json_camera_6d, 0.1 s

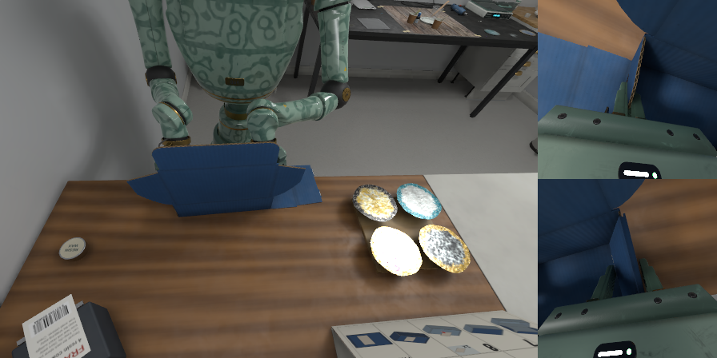R -236 35 663, -2 92 40, -99 4 -12, 43. L -7 31 702, 4 89 45, -97 15 -20, 2. Base. Camera 1395, 8 -61 -79
{"right": {"position": [-0.236, 0.035, 0.663], "rotation": [0.129, 0.395, -0.909, -0.992, 0.035, -0.125], "gripper": 0.043}, "left": {"position": [-0.007, 0.031, 0.702], "rotation": [0.252, 0.429, -0.867, -0.967, 0.153, -0.205], "gripper": 0.002}, "base": [0.000, 0.000, 0.000]}

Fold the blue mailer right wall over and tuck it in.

{"right": {"position": [-0.237, 0.035, 0.662], "rotation": [0.130, 0.391, -0.911, -0.991, 0.031, -0.128], "gripper": 0.043}, "left": {"position": [-0.008, 0.034, 0.708], "rotation": [0.252, 0.429, -0.867, -0.967, 0.155, -0.203], "gripper": 0.000}, "base": [0.000, 0.000, 0.000]}
